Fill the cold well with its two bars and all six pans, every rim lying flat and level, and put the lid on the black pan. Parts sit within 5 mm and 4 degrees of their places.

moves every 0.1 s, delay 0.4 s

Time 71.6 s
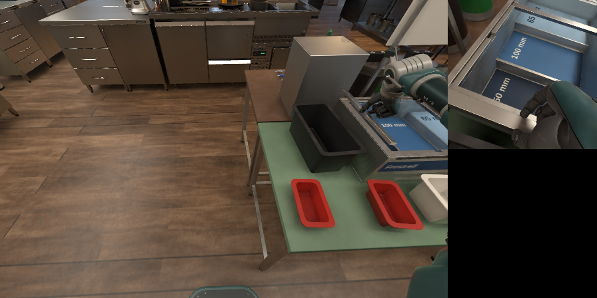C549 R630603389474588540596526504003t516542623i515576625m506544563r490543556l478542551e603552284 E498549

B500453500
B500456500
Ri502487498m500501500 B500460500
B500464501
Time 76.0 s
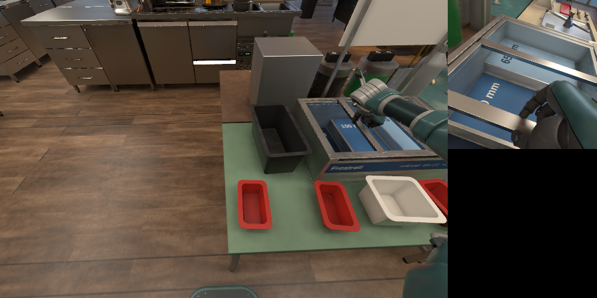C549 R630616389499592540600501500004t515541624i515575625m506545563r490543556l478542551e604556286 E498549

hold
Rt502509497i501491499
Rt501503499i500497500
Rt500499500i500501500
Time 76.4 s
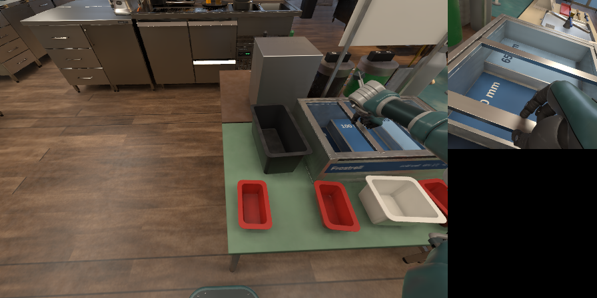C549 R630617389499592540600500501004t515541624i515575625m506545563r490543556l478542551e604557287 E498549

R499499499t500499500i500501500
Rt500498500i500502500
Rt500498500i500502500
Rt500492500i500505500m500499502r500499501l500499501
Rt500480500i500511500m500499505r500499502
Rt500477500i500511500m500500506r500498506l501498505
Rt500482500i500506500m500500506r500499504l501499504
Ri501500500m500500505r500497505l501499506
Rt500496500i500497500m500499505r500498504
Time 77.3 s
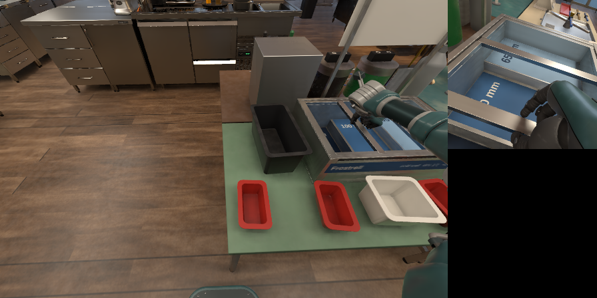C549 R630617389499592540600500500010t515537624i514579625m506545563r490543556l478542551e604557287 E498549

Ri500496500l500499504
Ri500495500l500500502
Ri500495500r500501501
Rr500501501
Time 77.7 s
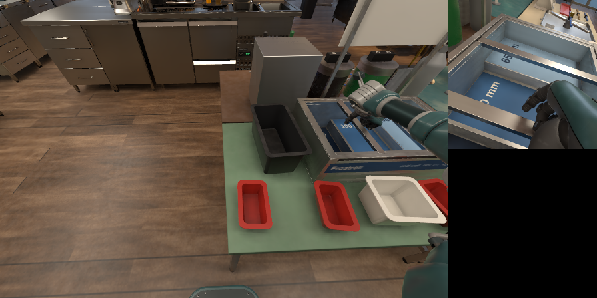C549 R630617389500592540600500500037t515515624i515589625m506544571r490541561l479540556e604557287 E498549

Ri500498500
Rr500500501
hold
hold
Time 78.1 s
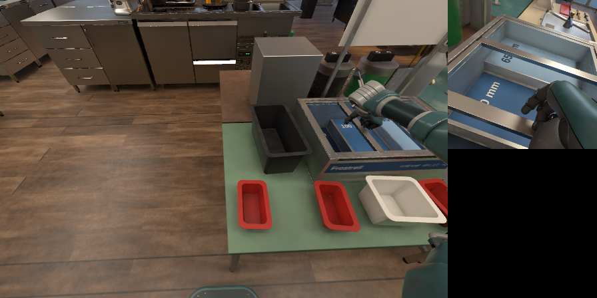C549 R630617389500592540600500500036t515513624i515583625m506544574r490539565l479539560e604557287 E498549

Rt500499500i500501500m500500501
Rt500494501i501507501m499501512r500499505l501499501
Rt500485501i503513501m498511532r499501525l501497513
Rt500479499i505520499m498539546r496527550l499509538
Rt500481498i505517498m498559537r496559549l493541547
Rm500551518r497559529l491562529
Ri502504499m500532506r498547509l494552506
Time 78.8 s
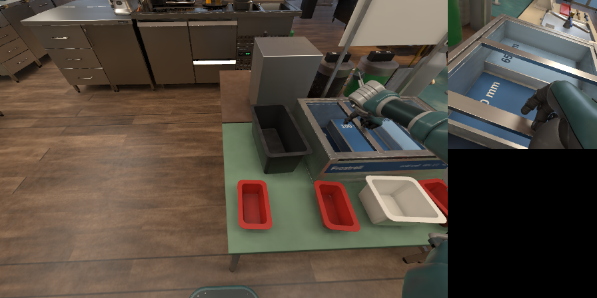C549 R630617389500592540600500500040t515509625i515586626m506543581r491539569l479539561e604557287 E498549

Rm500513500r500539501l499527495
Rm500504500r499528496l501509496
R499494499t500505502i500492501m500494500r501492499l501487504
R496482496t500511501i500486501m500487499r500486501l500489505
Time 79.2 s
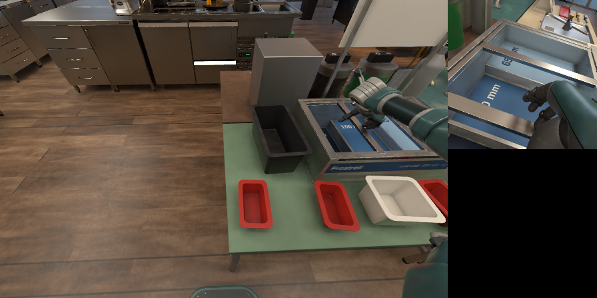C549 R630614390500592540600500501096t515488623i521605624m504601626r489576621l472585609e605556288 E498549

R494477497500500498500t500511502i500486501m500489500r500485501l500489503
R491478499499500495500t500512501i500488500m500489500r500490500l500491500
R485483500498500491500i500488500m500488500r500488500
R479488500497500486500t500505499i500489500m500488500r500488500
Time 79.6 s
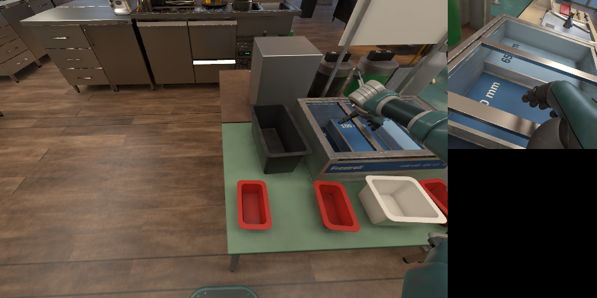C549 R630617389500592539600500500096t515490624i521600625m504602626r488603621l473591608e603557287 E498549

R475492500496499483500t500506499i500489500m500488500r500488500l499496499
R473494500496499482500t500508499i500495500m500488500r500488500l499498499
R473494500496500482500t500509500i500494500m500495500r500495500l500497500
R473494500496500482500t500511500m500495500r500495500l500499500
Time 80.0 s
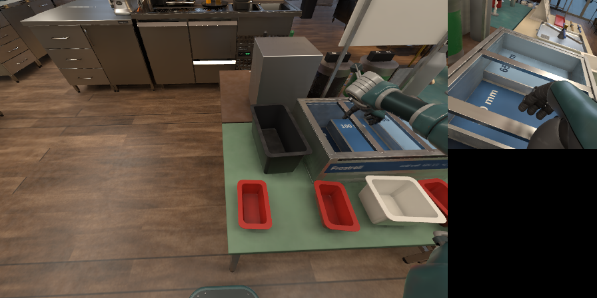C549 R626609389508592538600492500067t515503625i521583626m504587625r488587622l473579610e604554287 E498549

R473494500496500482500t500501500i500498500m500499500
R473494499496499482500t500505499i500496499m500496499
R475494499496499482500t500503500i500499500m500499500
R477495499497500484500t500506500m500499500
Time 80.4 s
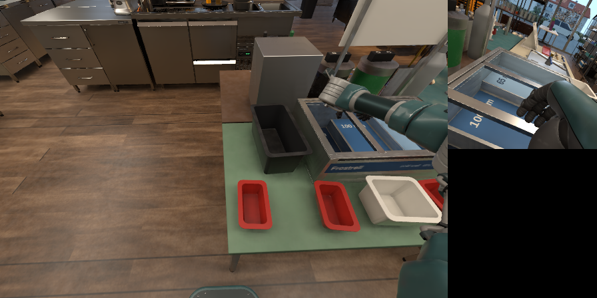C549 R617607389530589533594467502048t515512625i521575626m504575625r488575622l472576609e599552292 E498549

R481497499497500487500t500503500i500499500
R486497499498500491500t501508499i500496499m500498500
R492498499499500494500t500501500i500501500m499500500
Ri500502500
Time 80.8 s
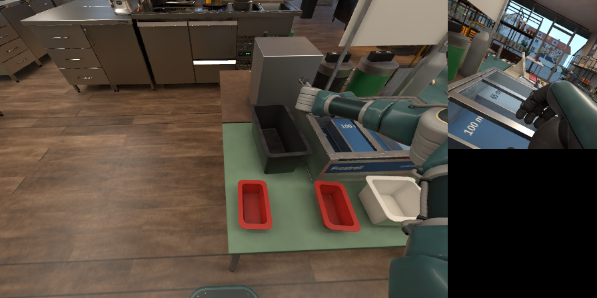C549 R608604389551581529583445506039t515518624i521572625m504572625r488573622l472575609e592552298 E498549

Rm500501500
hold
hold
B500503500
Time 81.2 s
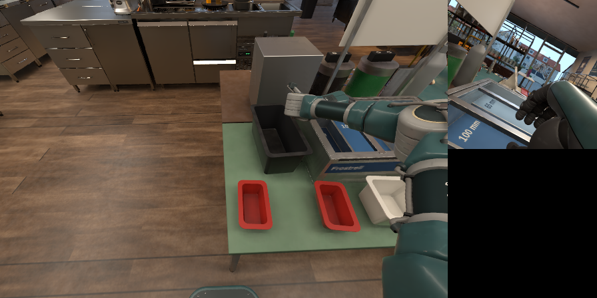C549 R604603389561575527576436507033t515523624i521571625m504572625r488573622l472575609e587553302 E498549

B500511500
B500523500
B500536500
B499548500
B499558500
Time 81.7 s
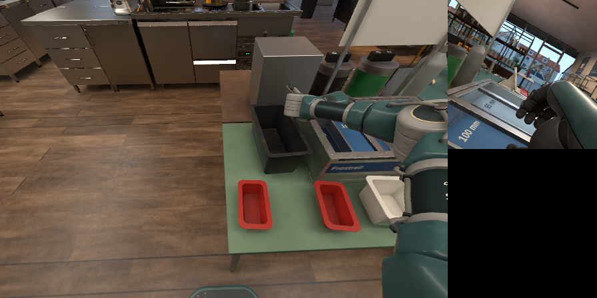C549 R604604389561575527576436507036t515521624i521572625m504572625r488573622l472575609e587553302 E498549

B499564500
B500568499
B500570499
B500570499
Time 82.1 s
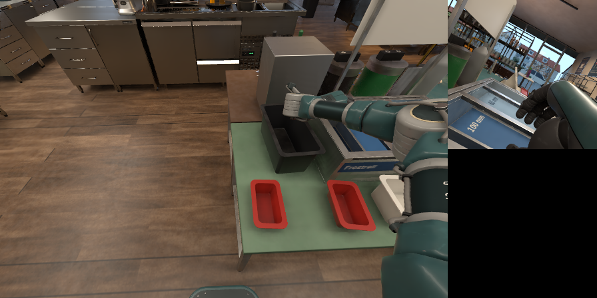C549 R603604389561575527576436507036t515521624i521572625m504572625r488573622l472575609e589553303 E498549

B499566500
B499561500
B499553500
B500544499
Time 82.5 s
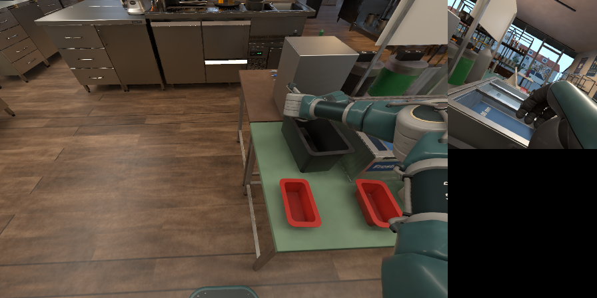C549 R604604389561575527576436507036t515521624i521572625m504572625r488573622l472575609e590553303 E498549

B500533500
B500521500
hold
hold
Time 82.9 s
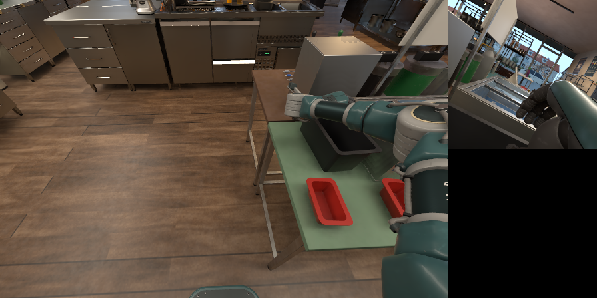C549 R605603389561575527576436507036t515521624i521572625m504572625r488573622l472575609e590553303 E498549

hold
hold
hold
hold
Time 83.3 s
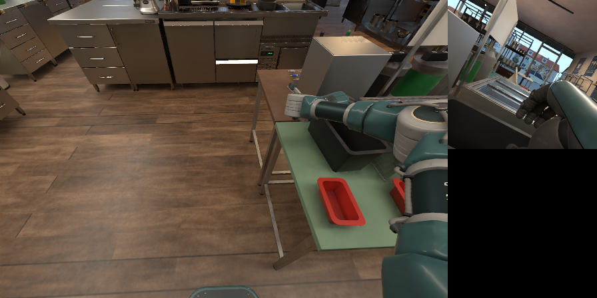C549 R605603389561575527576436507036t515521624i521572625m504572625r488573622l472575609e588553302 E498549

hold
hold
hold
R498507499
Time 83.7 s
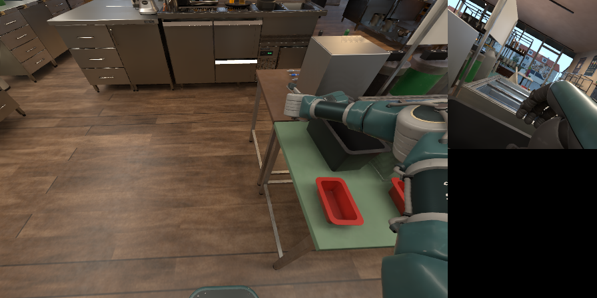C549 R604604389561575527576436507036t515521624i521572625m504572625r488573622l472575609e587553302 E498549

R496517499
R495528500
R495532500
R495529499
